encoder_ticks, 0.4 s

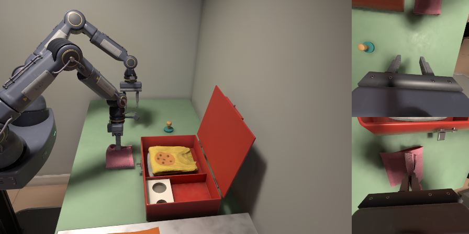R joints -42 69 -15 84 -20 51 49, 455 19 82, 0 -27 -96, 0 -96 27, 6. L joints 23 40 13 86 -15 55 -94, 519 276 168, 0 -28 -96, -100 0 0, 51. Torso joints 578. Base. Camera 510 -936 815, 18 84 -51, 98 -17 7
1571,2830,1878,2999,1825,2627,2609,6,2306,2507,2194,3022,1877,2669,978,51,578,0,0,2048

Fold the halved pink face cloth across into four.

1537,2907,1866,2916,1823,2696,2643,5,2306,2507,2194,3022,1877,2669,978,51,578,0,0,2048
